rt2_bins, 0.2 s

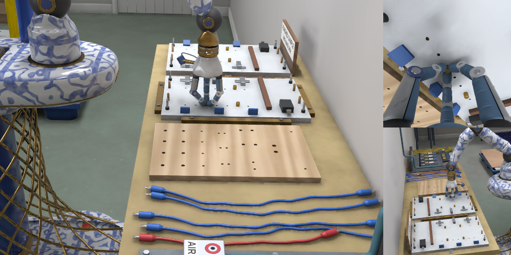R 495 -6 30, 0 0 -100, 87 49 0, 5, tips 0 -10 144, 9 6 145, -9 5 145. Base. Camera 427 -1410 681, 2 88 -47, 100 -1 2

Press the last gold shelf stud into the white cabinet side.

0 129 128 140 128 128 128 255 128 114 137 146 139 142 111 139 142 128 128 128
